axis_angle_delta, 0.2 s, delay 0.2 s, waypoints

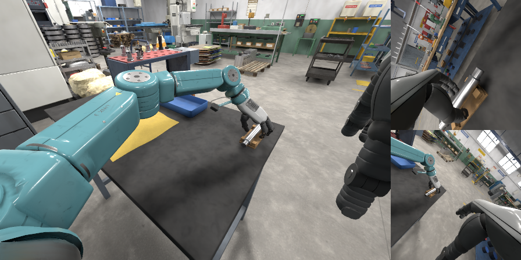R 409 14 1069, 0 0 -100, 100 0 0, 96, tips 15 -12 123, 21 106 124, 4 106 125. L 722 203 833, 33 -4 -94, -1 100 -5, 43, tips 15 -19 124, 21 -75 125, 4 -78 125. Base. Head 42 36. Camera 230 58 1175, 61 54 -58, 66 -75 0

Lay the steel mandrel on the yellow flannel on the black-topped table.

right position: 0.0 0.0 0.0; rotation: -0.56 0.81 -0.17 0.2
left position: 0.4 -0.1 -0.2; rotation: 0.63 -0.76 -0.15 0.1; gripper: 3.8; thumb: 0.0 -0.1 0.0; index: 0.0 0.0 0.0; middle: 0.0 0.2 0.0
base: 0.0 0.0 0.0
